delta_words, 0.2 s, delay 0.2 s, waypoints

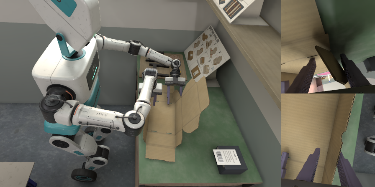R 109 853 675, 8 99 6, -99 8 7, 40. L 269 874 701, -3 55 -84, 99 -12 -12, 62. Base. Camera 897, 4 75 66, 100 -6 0

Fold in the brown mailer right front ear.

R left 11 down 1 near 84 tipaway 3 cw 1 tipright 5 L left 6 down 17 near 1 tipaway 2 open 1 B500500500
